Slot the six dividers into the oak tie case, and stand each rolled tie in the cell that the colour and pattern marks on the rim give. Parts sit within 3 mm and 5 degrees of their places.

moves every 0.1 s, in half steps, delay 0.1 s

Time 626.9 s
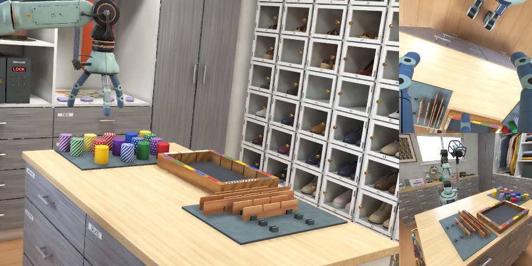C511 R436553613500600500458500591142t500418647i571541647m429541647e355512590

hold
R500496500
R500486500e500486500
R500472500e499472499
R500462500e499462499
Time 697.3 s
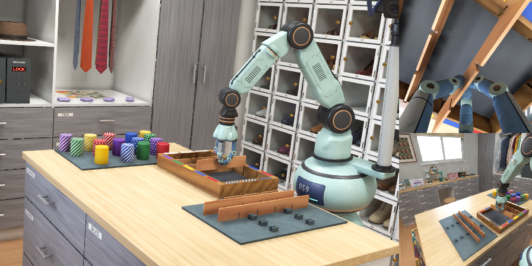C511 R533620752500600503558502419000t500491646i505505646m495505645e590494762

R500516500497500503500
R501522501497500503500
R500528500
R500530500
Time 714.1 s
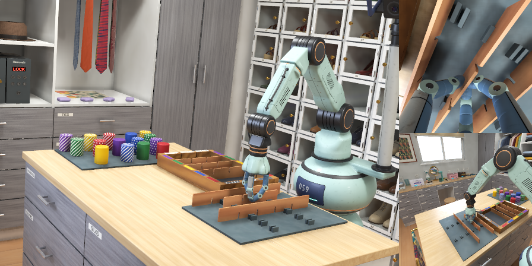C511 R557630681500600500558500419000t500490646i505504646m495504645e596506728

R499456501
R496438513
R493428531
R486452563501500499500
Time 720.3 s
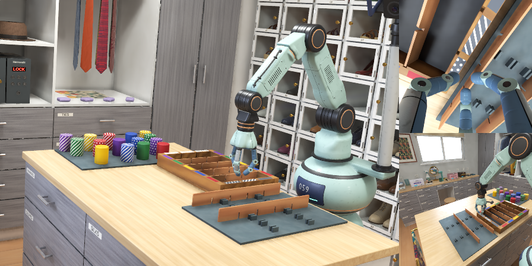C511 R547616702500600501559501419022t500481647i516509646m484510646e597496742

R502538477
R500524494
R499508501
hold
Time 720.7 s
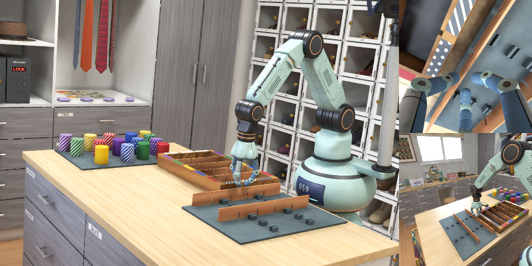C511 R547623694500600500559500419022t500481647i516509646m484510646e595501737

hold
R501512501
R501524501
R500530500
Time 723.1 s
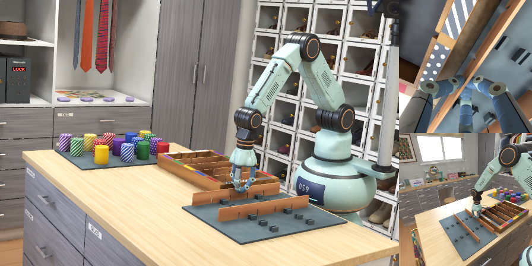C511 R547629695500600500559500419000t500491646i504504645m494505645e592504735

R500490500
R500478500
R500468500
R500460500
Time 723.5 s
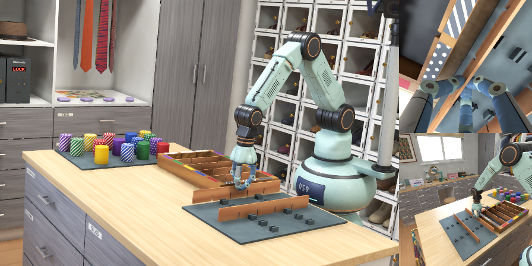C511 R547626695500600500559500419000t500491646i504504645m494505645e593503736

R500440503500504500500
R495426509500508500500
R487448526501518499500
R480482539501530499500
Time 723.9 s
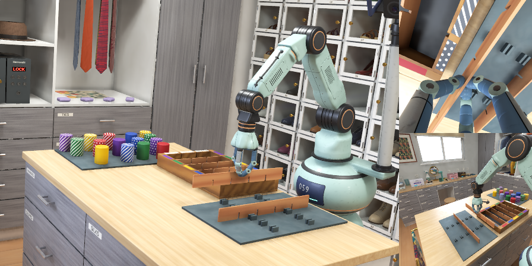C511 R547613697500600500555500416000t500491646i504504645m494505645e598497740

R476498543500536500500
R478500545500536500500
R478500548501536499500
R478500548501536499500
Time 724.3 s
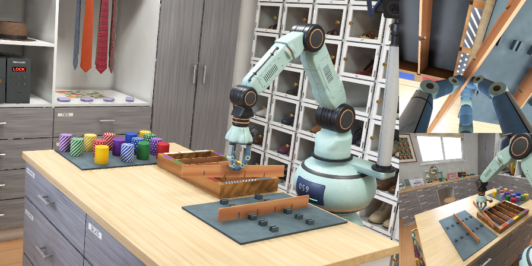C511 R542612706500600500531500405000t500491646i504504645m494505645e597495745

R476500546500534500500
R476500546500534500500
R478500548500536500500
R476500546500536500500
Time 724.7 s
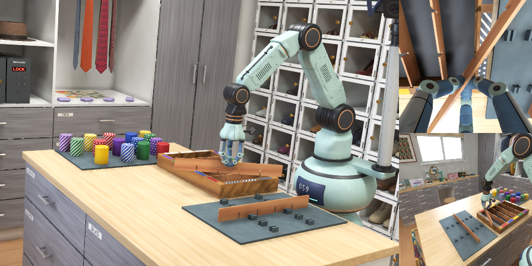C511 R537612717501600499505499400000t500491646i504504645m494505645e595494749

R476500546501536499500
R478500545501534499500
R478500548500536500500
R479500546500536500500
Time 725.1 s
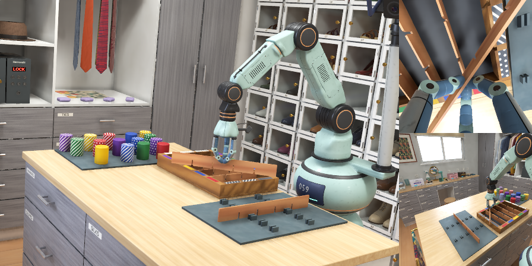C511 R532612727502600499477499403000t500491646i504504645m494505645e593494753

R478500545500536500500
R478500545500534500500
R476500546501534499500
R476500546501534499500
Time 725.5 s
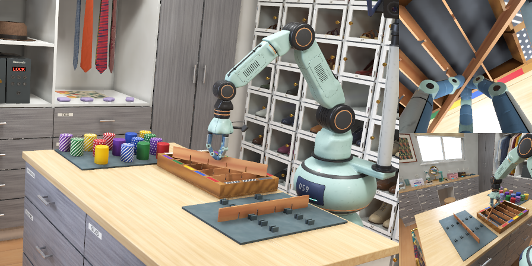C511 R527612737502600498452499412000t500491646i504504645m494505645e590495758

R476500546500536500500
R476498546501536501500
R478500545501536501500
R480502542500532500500
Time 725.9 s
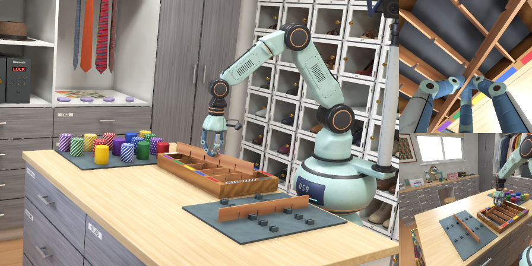C511 R522612748501600498430500429000t500491646i504504645m494505645e588495762

R486506533500524500500
R491508522500516500500
R493506510500508500500
R497502503
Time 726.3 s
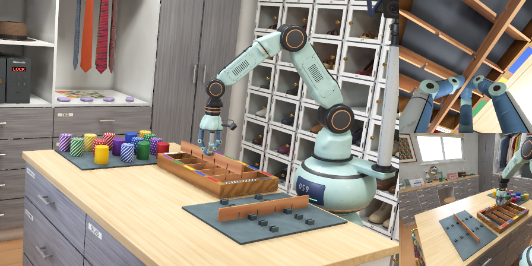C511 R519613754501600498419500441000t500491646i504504645m494505645e585497764

hold
hold
R499504499501500499500
R500506497503502497500
R500508497503502497500
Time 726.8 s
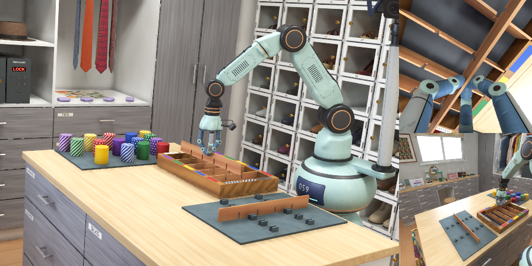C511 R518614754502600498419500441000t500491646i504504645m494505645e585497764

R501508499
R500508500501500499500
R500508500
R500510500
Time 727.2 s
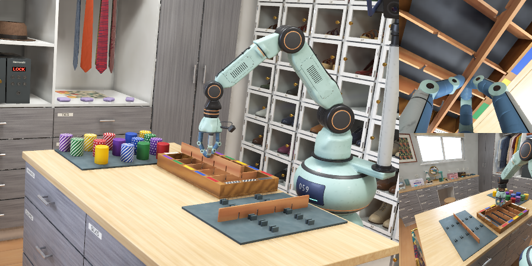C511 R518615754503600500418502442000t500491646i504504645m494505645e583499764

R500510500
R499508501
R497504506
R499504504
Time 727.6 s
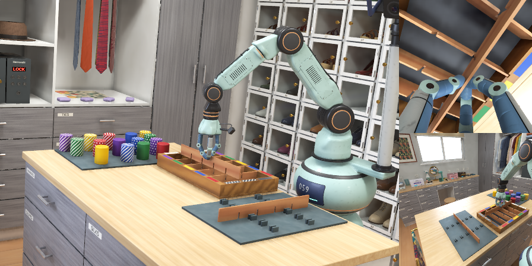C511 R518617754504600500418503442000t500491646i504504645m494505645e582499764

R500506500501500501500
R499508499503500503500
R500510500
R500514500501500501500
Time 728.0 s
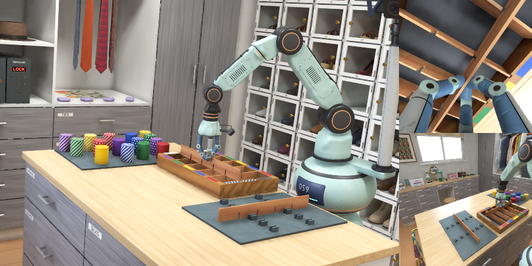C511 R518619754503600501418503442000t500491646i504504646m494505645e582500763

R500518500501500501500
R500518500
R500518500
R499518501
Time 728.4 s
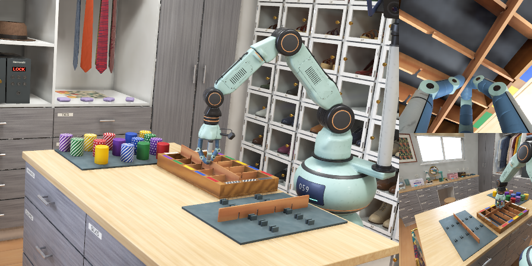C511 R519622754502600502418503442000t500491646i504504646m495505645e581501763

R500518500
R500518500
R500520500
R500518500
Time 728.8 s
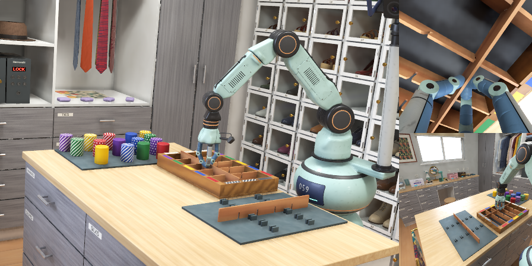C511 R518626754502600502418503442000t500491646i504504645m494505645e579503762

R500512500t500521487i477485480m523485481
R500506500t500507497i491494495m509495495
Rt500499500i501500500m499500500
Rt500497500i503501500m497502500
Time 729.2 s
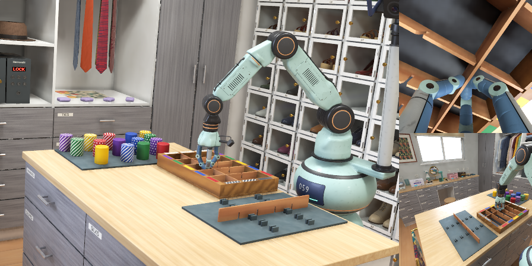C511 R518629754502600502418502442000t500490646i505505646m494505645e577504762

R500504500t500495500i504502500m496502500
Rt500491499i509504500m493503500
Rt500492500i510504501m493503501
Rt500496500
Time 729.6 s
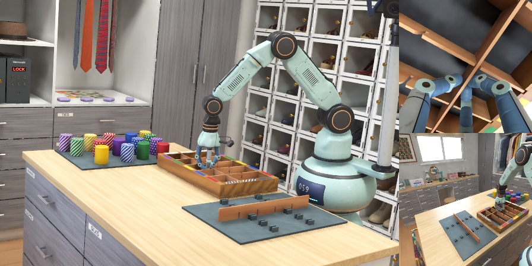C511 R518629754502600502418502442010t500484646i509507646m490507645e577505762

Rm497501501
Rt500501500
Rm498501500
Ri504501500
Ri504501501m497501501
R500496500i505501501
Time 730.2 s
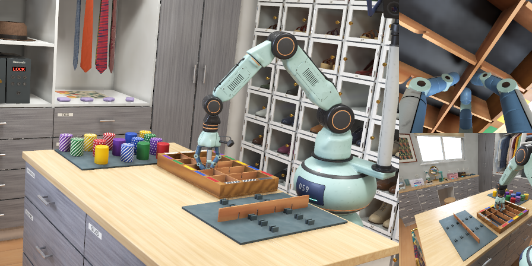C511 R518629754502600502418502442019t500481646i514509646m485509646e577504762

R500474500
R501450496500498500500i506501502m497500501
R511440480500490500500i501500500m499500500
R522444461500480500500i499500500m501500500
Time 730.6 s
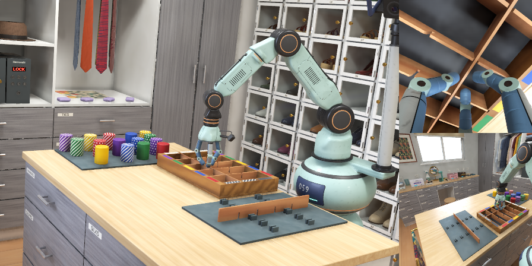C511 R519622753502600502419502441024t500481646i519510647m482510647e580502762

R533468443500472500500i498500499
R537490433500466500500i498500500
R540500430500464500500
R540500430499464499500
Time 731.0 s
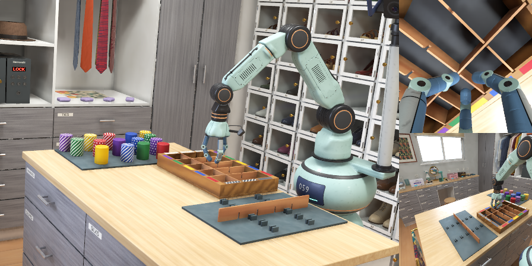C511 R526616740501600502434502424023t500481646i517510647m483510647e587496758

R540500430499464499500
R540500430499464499500
R540500430499464499500
R540500430499464499500
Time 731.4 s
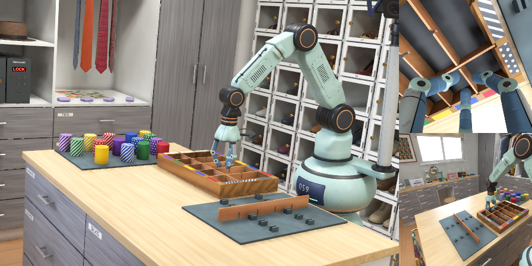C511 R535616725501600502458502409023t500481646i517510647m484510647e592495752

R540500430497464500500
R540500430497466500500
R538500429499466499500
R538500429500464500500
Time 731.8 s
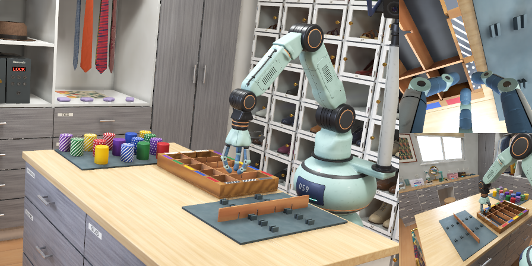C511 R544616709500600501483501401022t500481646i517510647m484510647e596495746

R540500430500464500500
R541500432499464499500
R540500430499464499500
R538500432497464500500
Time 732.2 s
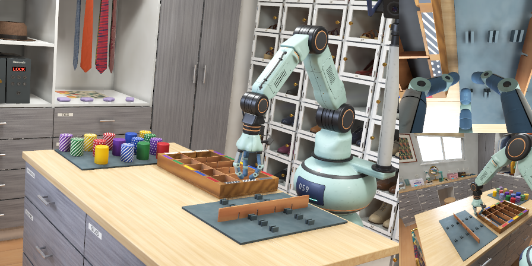C511 R552616694500600502511502401022t500481646i517510647m484510647e599496740

R537500431497466500500
R540500430499466499500
R541502429499464499500
R540502430499464499500
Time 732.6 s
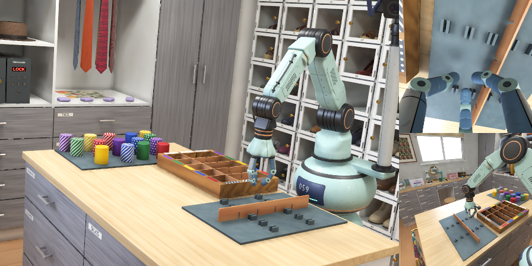C511 R561616679500600501537501407022t500481646i517510647m484510647e602499733

R536510438499468499500
R529520448499472499500
R519532468499484501500
R508536486499494501500
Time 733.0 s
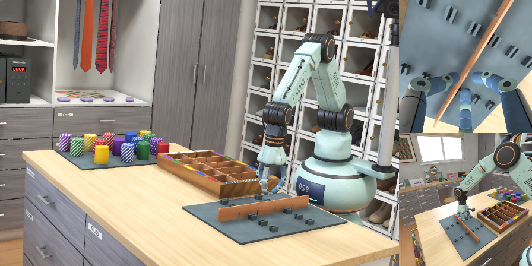C511 R568619666500600501557500418022t500481646i517510647m484510647e604503725

R503524497
hold
hold
hold
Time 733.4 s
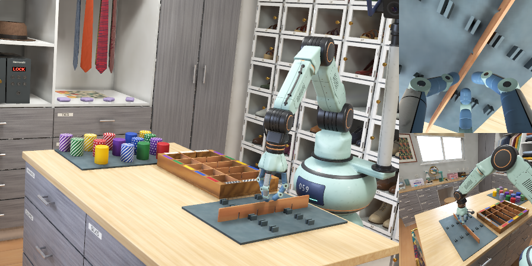C511 R569623665500600500558500419022t500481646i517510647m484510647e604506722

R499512501
R497524503
R497526503
R499522501
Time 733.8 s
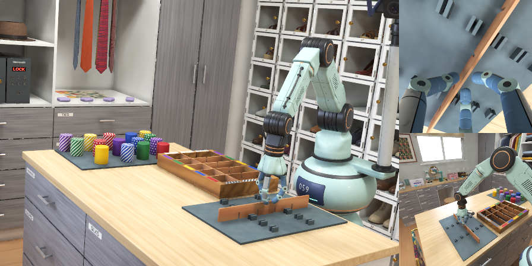C511 R568626665500600500558500419022t500481646i517510647m484510647e603507721

R500514500
R500506500
hold
Rt500504501i495497500m505497500
hold
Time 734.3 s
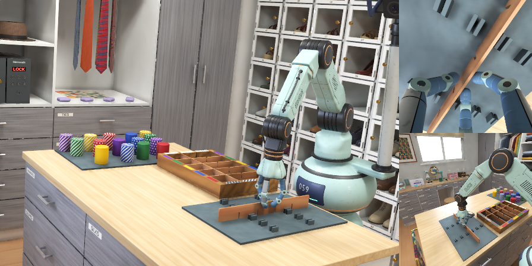C511 R568629665500600500558500419022t500481646i517510647m484510647e602508720

Rt500505500i495497500m505497500
Rt500506499i495497499m506497499
Rt500506499i495497499m505497499
Rt500505500i495497500m505497500
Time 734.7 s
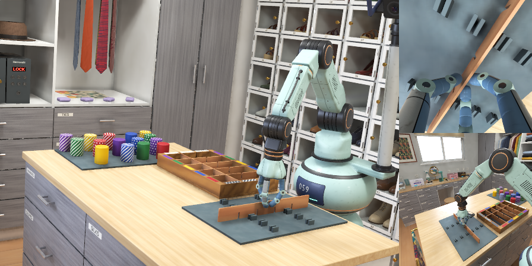C511 R568629665500600500558500419010t500486647i511507647m489507647e602508720

Rt500499500i500499500m504497500
Ri501500500m505496500
Rt500508496i492495495m507495495
Rt500519490i479488485m519488484
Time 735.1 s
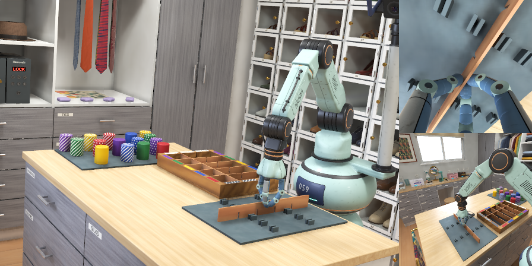C511 R568629665500600500558500419005t500487647i509505647m493505648e602508720

Rt500528483i469482474m529483472
Rt500528482i469481472m530481470
Rt500527482
hold
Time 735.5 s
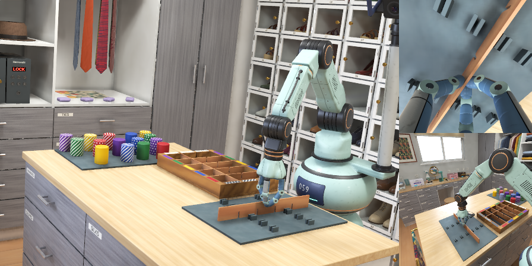C511 R568629665500600500558500419000t500491646i505504645m495504646e602508720

hold
R501490499
R501480499
R500470500
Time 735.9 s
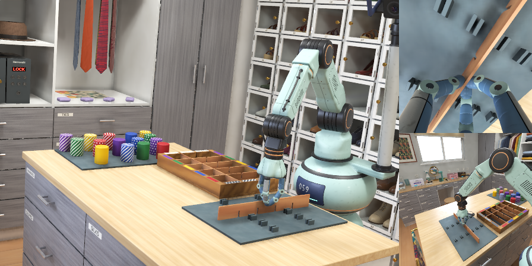C511 R568627665500600500558500419000t500491646i505504645m495504646e602508721

R499460501
R497440506500502500500
R495426517500506500500
R486446542500518500500
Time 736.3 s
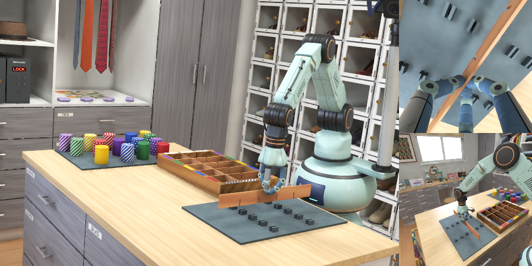C511 R568616666500600500557500418000t500491646i505504645m495504646e604503724

R477482566501530499500
R472498578500534497500
R472500578499536499500
R475500577501536499500
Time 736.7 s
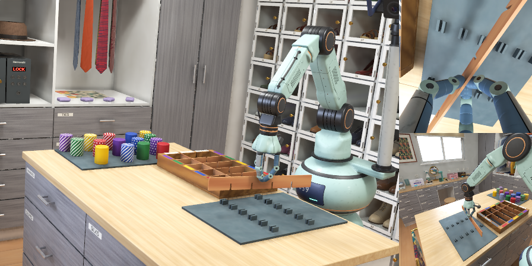C511 R563612681501600499538499407000t500491646i505504645m495504646e605496734

R473500579503536500500
R472500580501536499500
R472498578500534500500
R473500579500536500500
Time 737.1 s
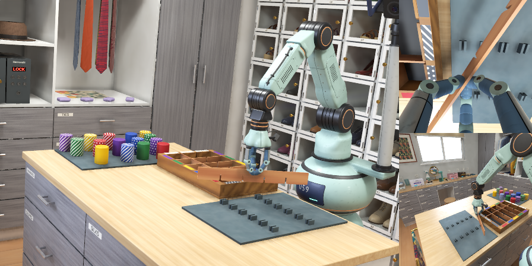C511 R557612698501600499511499401000t500491646i505504645m495504646e604492742

R475500577501536499500
R473500579501536499500
R473498576503534500500
R475500577503534500500
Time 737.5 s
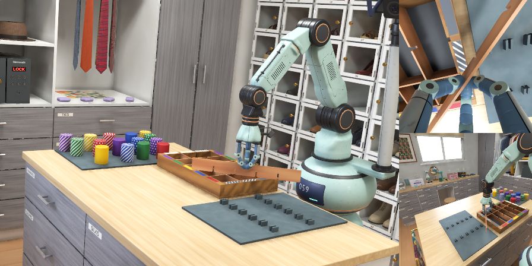C511 R551612715502600498484499401000t500491646i505504645m495504646e603490750

R473500579500536500500
R471500579500536500500
R472500578501534499500
R475500577501534499500
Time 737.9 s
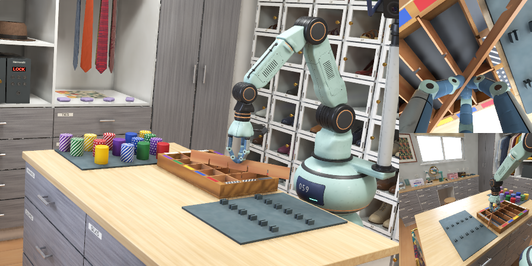C511 R545612733502600498458499409000t500491646i505504645m495504646e601488757

R475500577503536500500
R473500576501536501500
R472500578500536500500
R473500579501536499500
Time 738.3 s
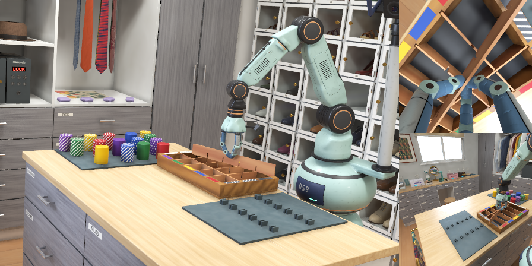C511 R540612750502600498435499424000t500491646i505504645m495504646e599488763

R475500575501532499500
R482506554501524501500
R487510534501516501500
R494508516
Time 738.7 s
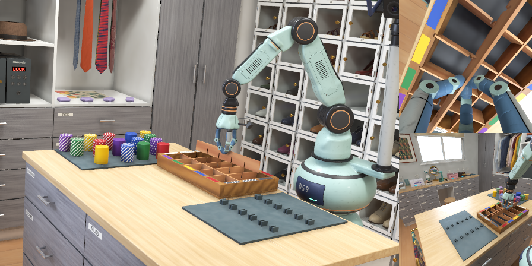C511 R535613764502600497420500440000t500491646i505504645m495504646e596489769

hold
hold
R500498500500502500500
hold
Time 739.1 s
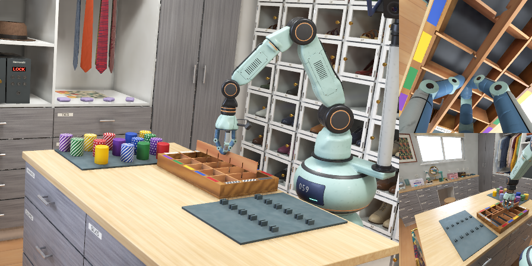C511 R534613765501600498419500441000t500491646i505504645m495504646e595490769

R500500500
R500502500
R500506500501498499500
R497512500503498497500
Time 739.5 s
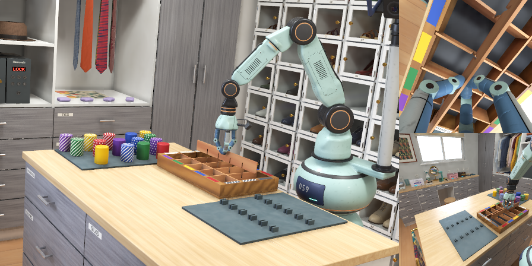C511 R534614765502600498419500442000t500491646i505504645m495504646e595490769

R497512500503498497500
R500510500
R501508499
R500510500
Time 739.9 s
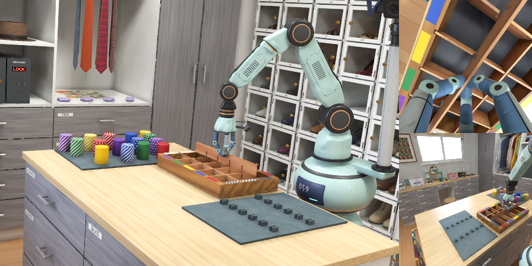C511 R534616765503600499419502441000t500491646i505504645m495504646e592491769

R497508503
R497506506
R500504503
R500506500501500501500
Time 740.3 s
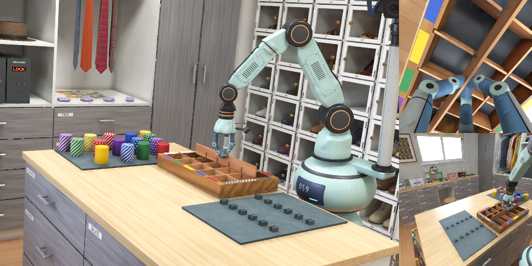C511 R534618766503600499419502441000t500491646i505504645m495504646e591492769

R500508500503500503500
R500510500
R500514500501500501500
R500518500501500501500
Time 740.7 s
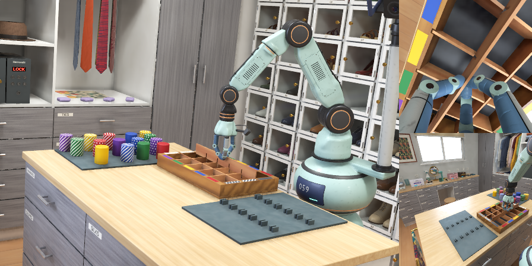C511 R534619766502600501419502441000t500491646i505504645m495504646e591492768

R499518499501500501500
R500518500
R499518501
R499518501
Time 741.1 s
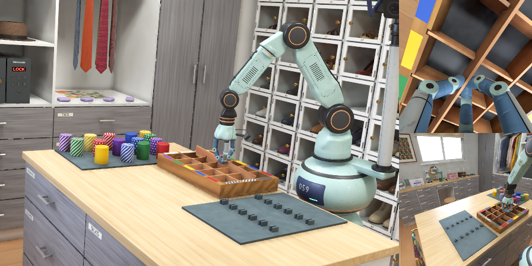C511 R534624765501600501419502441000t500491646i505504645m495504646e589494768

R499520501
R499520501
R500518500
R500512500t500521487i477485481m524485480
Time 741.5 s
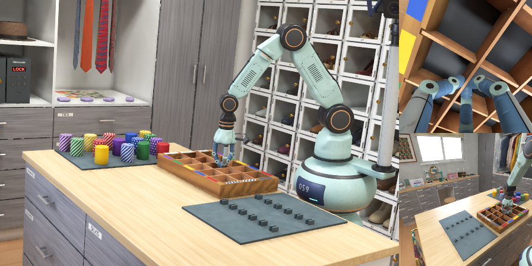C511 R534628765501600501419502441000t500491646i505504645m495504646e586496767

R500506500t500507496i491495494m509494494
Rt500499500i501500500m499500500
Rt500497500i503501500m498501500
Rt500495500i504502500m496502500
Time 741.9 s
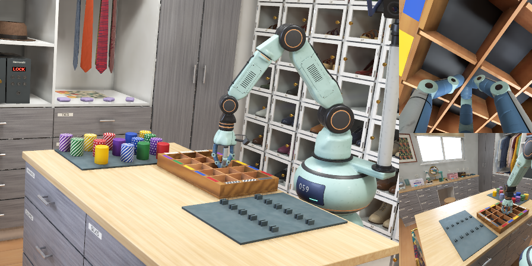C511 R534629765501600501419502441003t500489646i506505645m494505646e585497767

Rt500491500i508504501m491504500
Rt500491500m491504500
Rt500496500i506502501
Rt500501500
